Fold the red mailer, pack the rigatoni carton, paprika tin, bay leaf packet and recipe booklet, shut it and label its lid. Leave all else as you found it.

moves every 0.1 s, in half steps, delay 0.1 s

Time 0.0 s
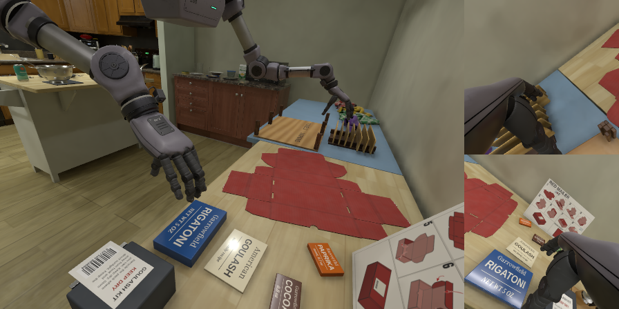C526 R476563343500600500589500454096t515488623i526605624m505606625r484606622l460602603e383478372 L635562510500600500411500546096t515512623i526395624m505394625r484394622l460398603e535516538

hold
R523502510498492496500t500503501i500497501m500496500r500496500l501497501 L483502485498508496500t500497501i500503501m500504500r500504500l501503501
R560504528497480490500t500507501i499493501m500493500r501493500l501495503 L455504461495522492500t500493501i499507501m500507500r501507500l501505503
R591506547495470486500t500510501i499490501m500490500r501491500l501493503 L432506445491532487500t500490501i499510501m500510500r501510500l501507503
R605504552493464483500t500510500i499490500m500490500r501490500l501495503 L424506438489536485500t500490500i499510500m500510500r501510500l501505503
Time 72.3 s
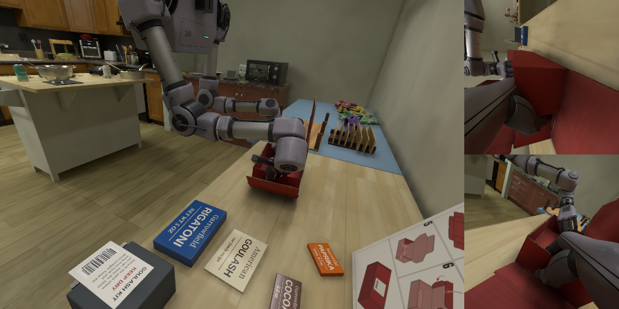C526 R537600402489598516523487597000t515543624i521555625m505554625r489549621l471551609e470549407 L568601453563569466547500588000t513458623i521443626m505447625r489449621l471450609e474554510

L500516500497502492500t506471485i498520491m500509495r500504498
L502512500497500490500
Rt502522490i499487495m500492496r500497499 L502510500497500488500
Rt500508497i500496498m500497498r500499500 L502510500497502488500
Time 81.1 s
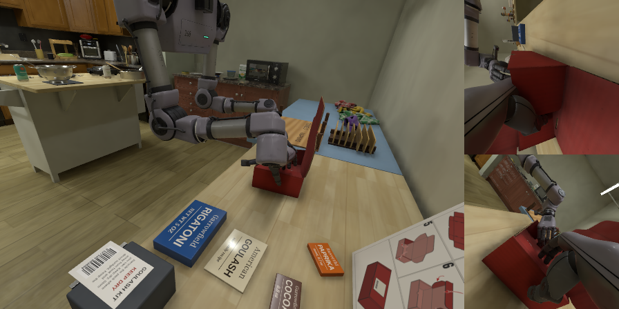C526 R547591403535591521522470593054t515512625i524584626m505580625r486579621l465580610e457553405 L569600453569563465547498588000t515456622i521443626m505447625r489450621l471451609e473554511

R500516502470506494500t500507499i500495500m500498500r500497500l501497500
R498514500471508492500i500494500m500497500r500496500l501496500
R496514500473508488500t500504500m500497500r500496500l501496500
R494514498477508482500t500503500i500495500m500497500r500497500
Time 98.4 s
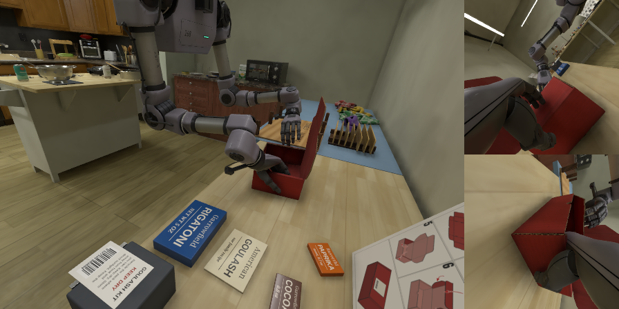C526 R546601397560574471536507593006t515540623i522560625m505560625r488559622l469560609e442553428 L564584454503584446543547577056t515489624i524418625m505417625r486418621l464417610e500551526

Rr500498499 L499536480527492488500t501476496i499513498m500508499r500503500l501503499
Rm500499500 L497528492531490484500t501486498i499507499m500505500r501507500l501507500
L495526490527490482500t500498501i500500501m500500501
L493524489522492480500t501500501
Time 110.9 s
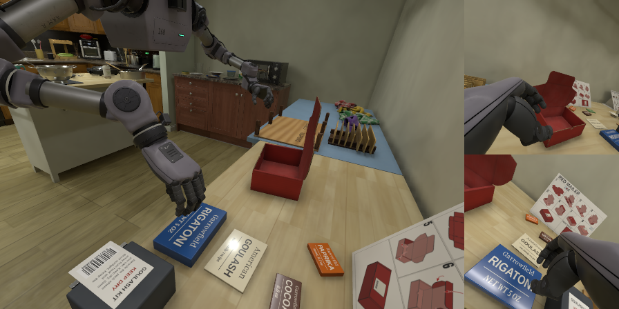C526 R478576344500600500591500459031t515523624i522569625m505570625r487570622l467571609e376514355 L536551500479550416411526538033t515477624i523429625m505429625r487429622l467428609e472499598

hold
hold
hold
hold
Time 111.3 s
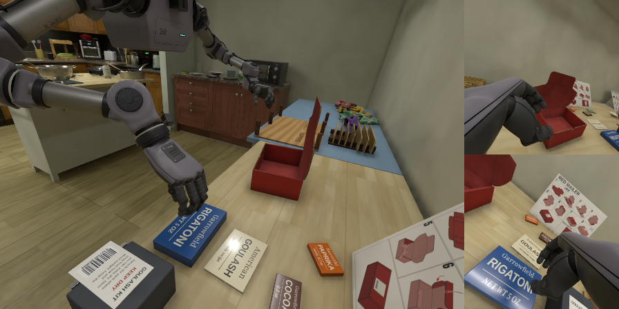C526 R480576343500600500591500458031t515523624i522569625m505570625r487570622l467571609e377514355 L538551500479550416411526538033t515477624i523429625m505429625r487429622l467428609e473499598

hold
hold
Rt500498501i500504501m500501500
Rt499485502i502521500m500512501r500505500l500501500
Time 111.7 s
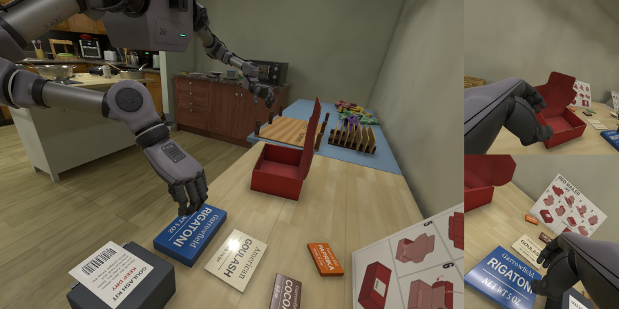C526 R480576343500600500591500458031t515523624i522569625m505570625r487570622l467571609e377514355 L538551500479550416411526538033t515477624i523429625m505429625r487429622l467428609e473499598

Rt499463497i504542492m500531497r498518500l497512499
Rt500451488i505548485m500546490r496544492l493531493
Rt501459484i504537483m500546482r495550484l490544481
Rt501475485i502520487r496540481l492538476
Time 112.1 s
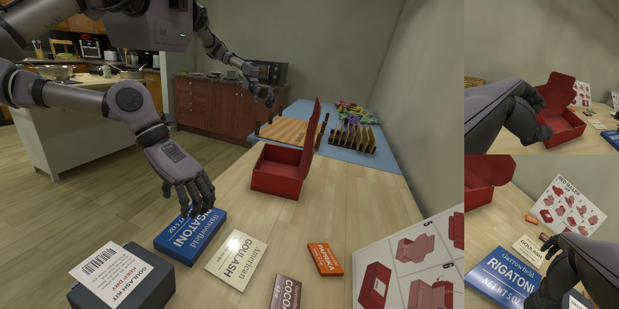C526 R480576343500600500591500459096t514488622i527611619m505601623r485593621l464586608e377514355 L538551500479550416411526538033t515477624i523429625m505429625r487429622l467428609e473499598

Ri501510492m500513491
Rm500506495r499508494l498507491
Rt500497497i500502498m500504497l499504495
R500504500t500501500i500498502m500499501r500498502l501498503
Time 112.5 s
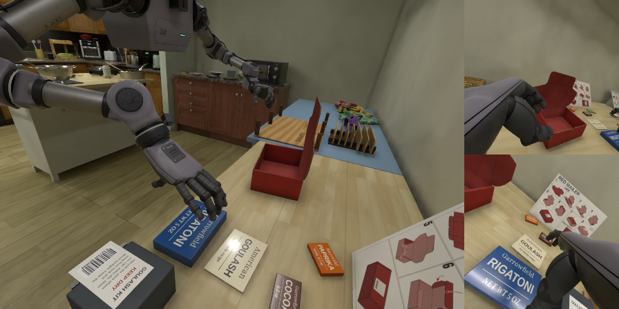C526 R480576343500600500591500459096t515463608i529632605m505631607r481632602l456623585e377514355 L538551500479550416411526538033t515477624i523429625m505429625r487429622l467428609e473499598

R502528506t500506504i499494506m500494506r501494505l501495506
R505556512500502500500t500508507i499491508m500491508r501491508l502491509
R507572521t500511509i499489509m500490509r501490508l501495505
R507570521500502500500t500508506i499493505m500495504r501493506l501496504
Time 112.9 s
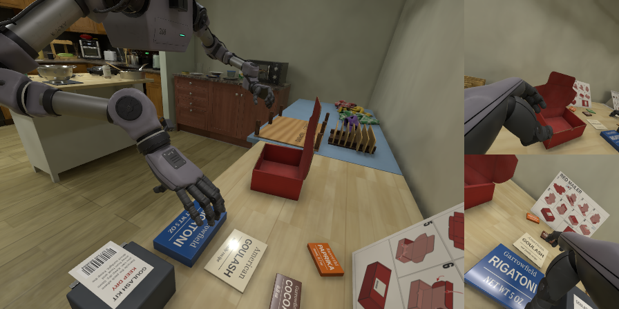C526 R480581344500600500591500458096t515468611i528627610m505627611r482627607l457617591e377524364 L538551499479550416411526538033t515477624i523429625m505429625r487429622l467428609e473499598

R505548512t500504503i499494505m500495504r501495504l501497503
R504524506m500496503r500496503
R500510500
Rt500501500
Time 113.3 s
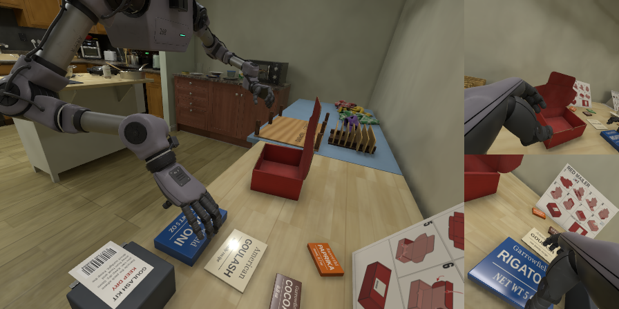C526 R482592348500600500590500457096t515475617i527618618m505618618r483618614l458612596e381537378 L538551500479550416411526538033t515477624i523429625m505429625r487429622l467428609e473499598

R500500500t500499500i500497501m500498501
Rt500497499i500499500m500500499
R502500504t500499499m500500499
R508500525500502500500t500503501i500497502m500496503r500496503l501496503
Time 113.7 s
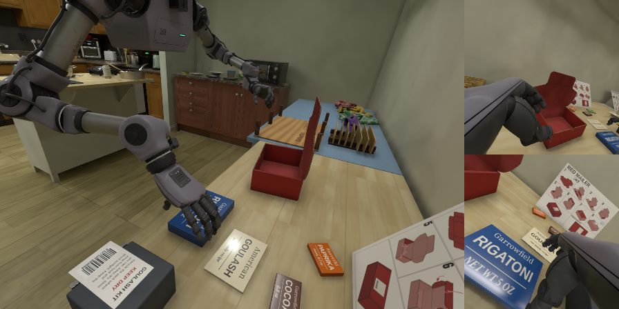C526 R482592348500600500590500457096t515476618i527616618m505617619r483617615l458612596e381537379 L538551500479550416411526538033t515477624i523429625m505429625r487429622l467428609e473499598

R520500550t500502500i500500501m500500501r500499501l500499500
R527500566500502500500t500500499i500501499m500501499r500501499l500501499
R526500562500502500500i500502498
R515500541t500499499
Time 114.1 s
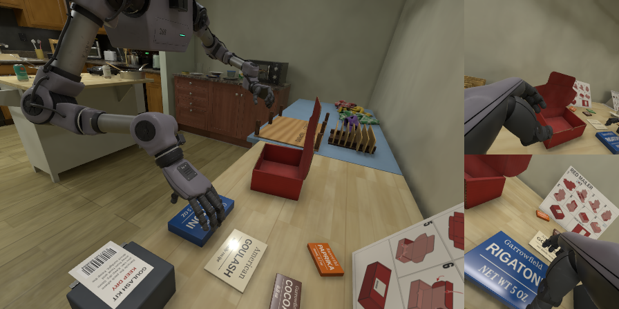C526 R485592356500600500590500456096t515478618i527615619m505616619r483616616l458611597e385544391 L538551500479550416411526538033t515477624i523429625m505429625r487429622l467428609e473499598

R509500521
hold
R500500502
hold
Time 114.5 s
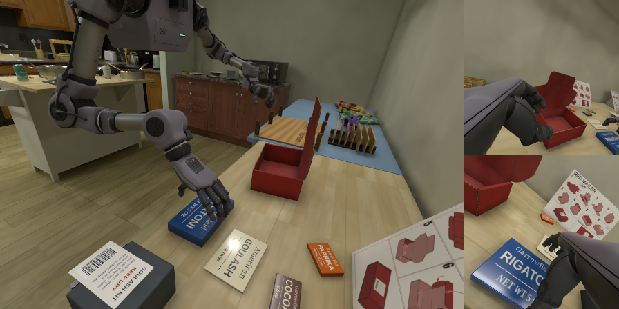C526 R487592362500600500590500456096t515478617i527616618m505617618r483617615l458612596e389548401 L538551500479550416411526538033t515477624i523429625m505429625r487429622l467428609e473499598

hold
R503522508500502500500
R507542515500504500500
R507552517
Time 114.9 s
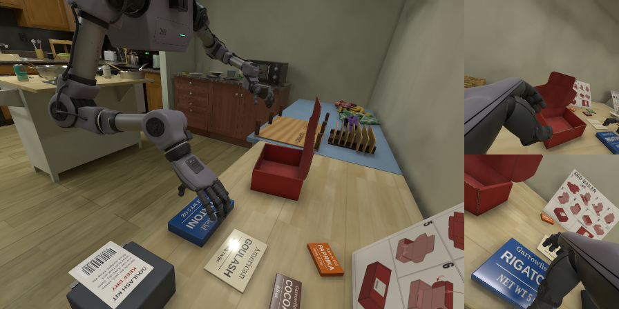C526 R487595363500600500589500455096t515478617i527616618m505617618r483617615l458612596e391549405 L538551499479550416411526538033t515477624i523429625m505429625r487429622l467428609e473499598

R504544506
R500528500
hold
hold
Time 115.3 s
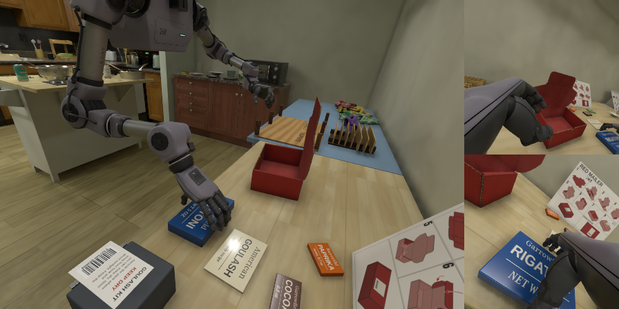C526 R488602364500600500589501454096t515478617i527616618m505617618r483617615l458612596e392550408 L538551500479550416411526538033t515477624i523429625m505429625r487429622l467428609e473499598

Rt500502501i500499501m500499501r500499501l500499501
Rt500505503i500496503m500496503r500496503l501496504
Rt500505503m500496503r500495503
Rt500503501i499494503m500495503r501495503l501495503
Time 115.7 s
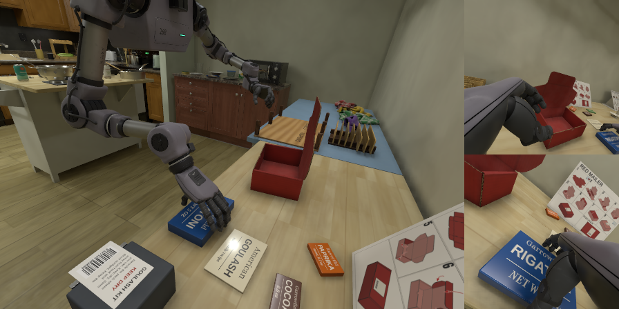C526 R488602364500600500589500454096t515480619i527614620m505615620r483615617l459610598e392550408 L538551500479550416411526538033t515477624i523429625m505429625r487429622l467428609e473499598

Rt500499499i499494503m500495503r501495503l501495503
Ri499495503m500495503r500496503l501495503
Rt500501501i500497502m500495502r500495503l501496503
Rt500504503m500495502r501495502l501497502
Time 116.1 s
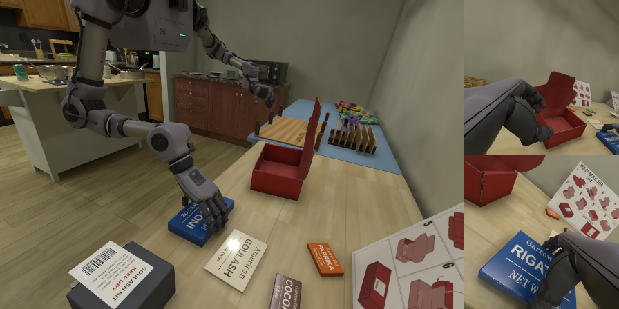C526 R488602364500600500589500454096t515481619i526609623m505609624r484610620l460604602e392550408 L538551500479550416411526538033t515477624i523429625m505429625r487429622l467428609e473499598

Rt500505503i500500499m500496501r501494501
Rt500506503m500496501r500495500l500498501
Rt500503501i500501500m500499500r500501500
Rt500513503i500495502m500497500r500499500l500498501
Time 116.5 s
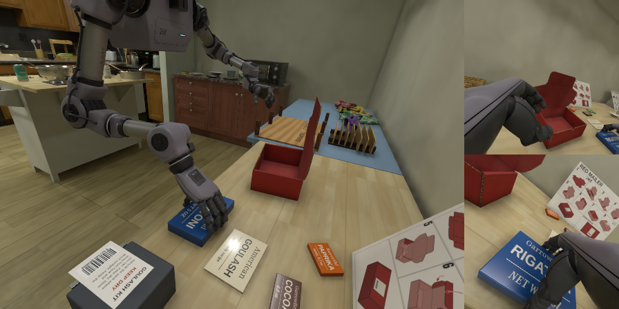C526 R488602364500600500589500454096t515484622i526608623m505605625r484604622l461601604e392550408 L538551500479550416411526538033t515477624i523429625m505429625r487429622l467428609e473499598

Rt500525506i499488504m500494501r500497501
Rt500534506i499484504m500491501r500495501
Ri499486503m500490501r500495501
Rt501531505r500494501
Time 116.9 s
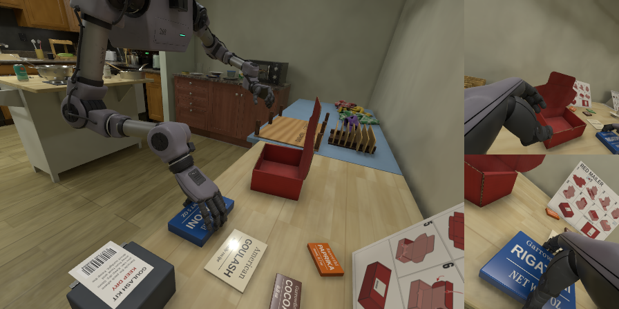C526 R488602364499600501589501454096t515488623i526606624m505605625r484605622l461599605e393550408 L538551500479550416411526538033t515477624i523429625m505429625r487429622l467428609e473499598

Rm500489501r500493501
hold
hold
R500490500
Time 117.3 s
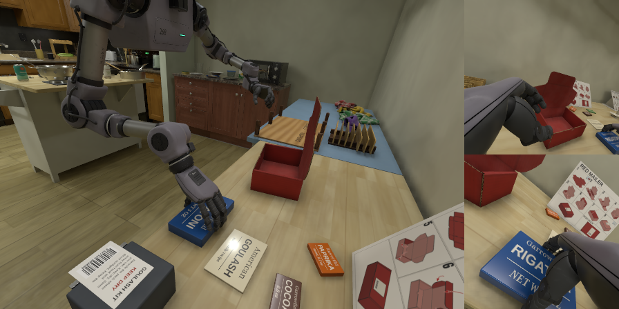C526 R488602364499600500589501454096t515489623i526605624m505605625r484604621l461599605e392550408 L538551500479550416411526538033t515477624i523429625m505429625r487429622l467428609e473499598

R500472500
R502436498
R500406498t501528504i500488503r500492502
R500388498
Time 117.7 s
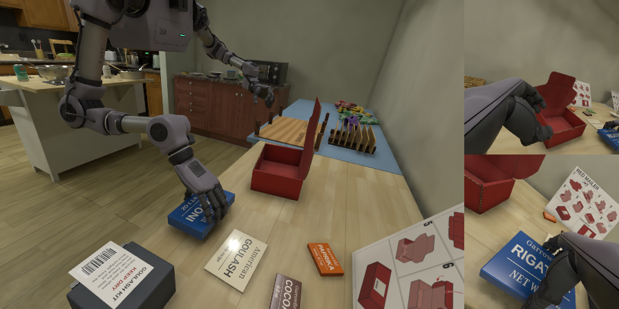C526 R488594364500600500589500454096t515489623i526605624m505605625r484605621l461599605e392549406 L538551500479550416411526538033t515477624i523429625m505429625r487429622l467428609e473499598

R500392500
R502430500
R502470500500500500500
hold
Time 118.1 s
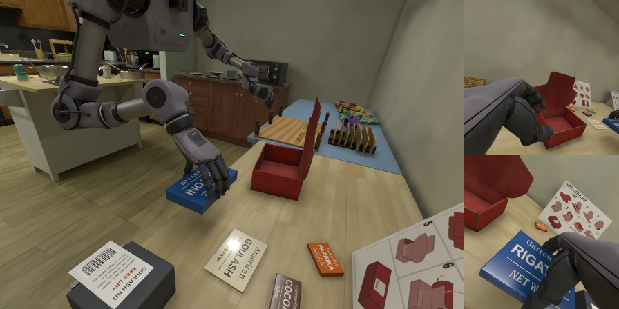C526 R488576364500600500589500454096t515489623i526605624m505605625r484604622l461599605e392549400 L538551500479550416411526538033t515477624i523429625m505429625r487429622l467428609e473499598

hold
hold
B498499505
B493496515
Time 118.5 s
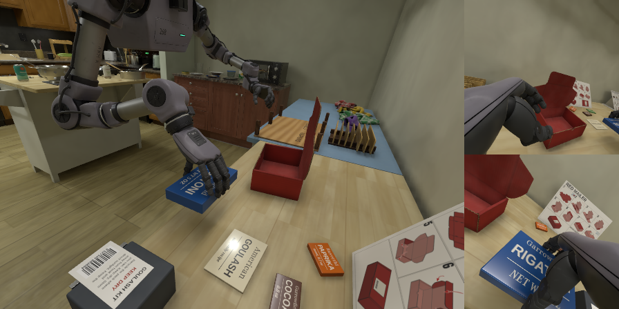C526 R488576364500600500589500454096t515489623i526605624m505605625r484604622l461599605e392549400 L538550500479550416411526538033t515477624i523429625m505429625r487429622l467428609e473499598

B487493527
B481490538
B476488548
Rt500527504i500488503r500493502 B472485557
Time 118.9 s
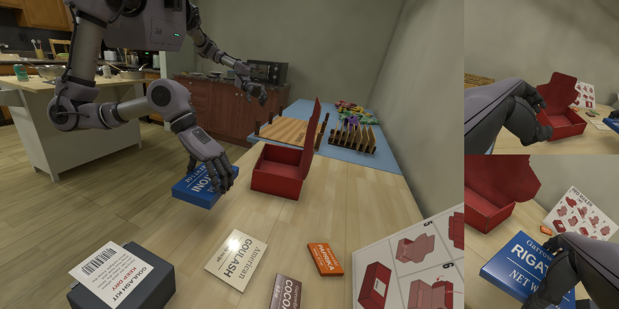C526 R490576368500600500592500462096t515489623i526605624m505605625r484604622l461599605e392549397 L529550508486550415408526530033t515477624i523429625m505429625r487429622l467428609e459499600

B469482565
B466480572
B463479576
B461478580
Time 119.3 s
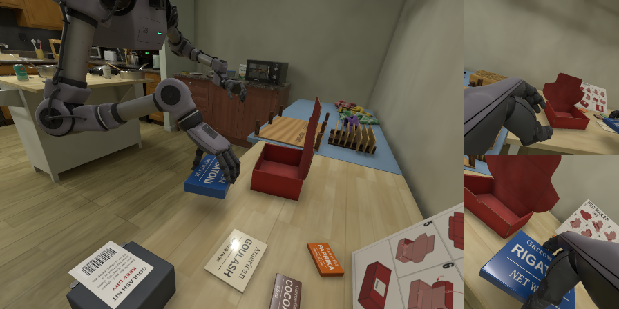C526 R494576378500600500598500480096t515489623i526605624m505605625r484604622l461599605e392549388 L505551522502550414404526513033t515477624i523429625m505429625r487429622l467428609e421499600

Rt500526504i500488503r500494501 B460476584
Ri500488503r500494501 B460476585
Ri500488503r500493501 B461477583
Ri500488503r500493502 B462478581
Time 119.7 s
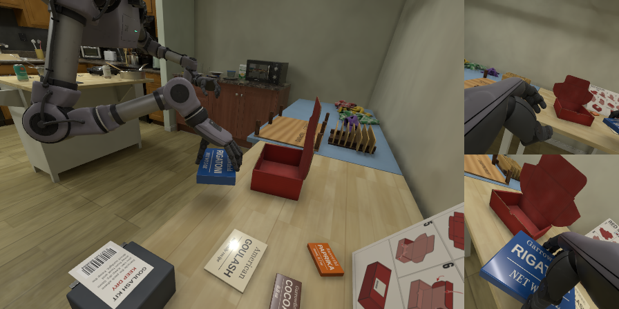C526 R495576392500600500600500504096t515489623i526605624m505605625r484604622l461599605e393549377 L472551534523550417404526489033t515477624i523429625m505429625r487429622l467428609e373499590

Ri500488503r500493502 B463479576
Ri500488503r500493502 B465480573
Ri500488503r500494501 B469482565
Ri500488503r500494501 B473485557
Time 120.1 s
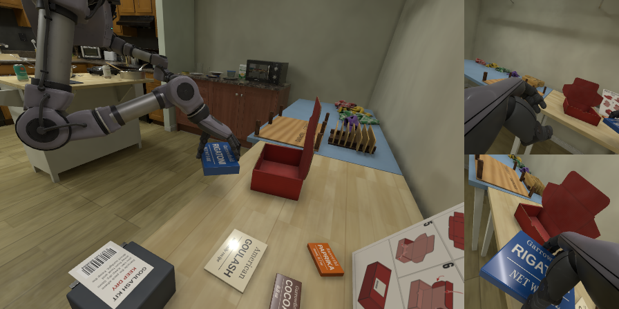C526 R493576405500600500596500527096t515489623i526605624m505604625r484604622l461599605e399549365 L436551538542550424409526467033t515477624i523429625m505429625r487429622l467428609e322499565

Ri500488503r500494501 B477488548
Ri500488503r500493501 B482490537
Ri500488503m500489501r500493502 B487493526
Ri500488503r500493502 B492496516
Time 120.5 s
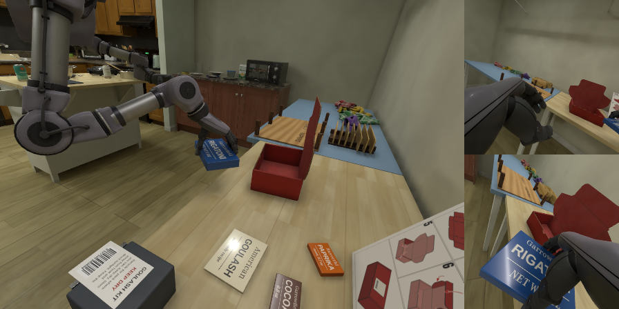C526 R491576411500600500593500538096t515489623i526605624m505604625r484604622l461599605e401549362 L421551537550550429413526457033t515477624i523429625m505429625r487429622l467428609e306499553

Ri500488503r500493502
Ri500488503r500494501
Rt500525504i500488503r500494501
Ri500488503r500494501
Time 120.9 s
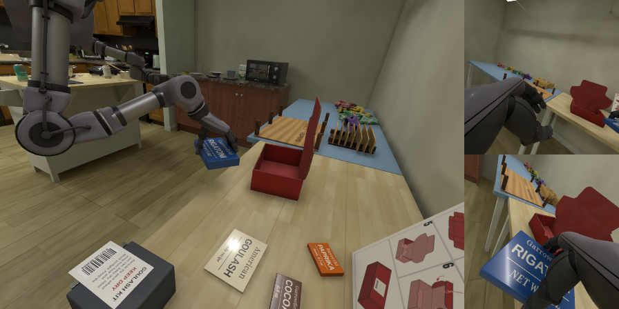C526 R491576412500600500592500539096t515489623i526605624m505604625r484604622l461599605e402549360 L419550537551550430414526456033t515477624i523429625m505429625r487429622l467428609e301499549

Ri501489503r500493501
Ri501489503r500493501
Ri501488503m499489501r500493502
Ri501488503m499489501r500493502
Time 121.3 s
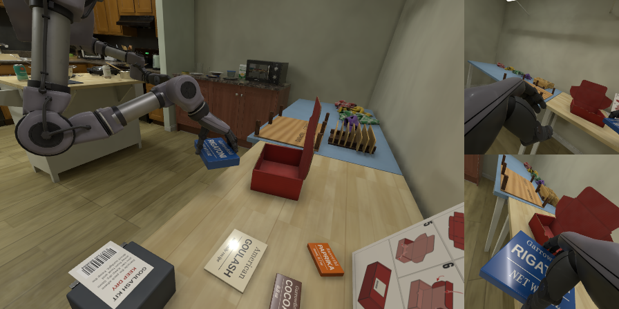C526 R491576412500600500592500539096t515489623i526606624m505604625r484604622l461599605e402549360 L419551537551550430414526456033t515477624i523429625m505429625r487429622l467428609e301499549

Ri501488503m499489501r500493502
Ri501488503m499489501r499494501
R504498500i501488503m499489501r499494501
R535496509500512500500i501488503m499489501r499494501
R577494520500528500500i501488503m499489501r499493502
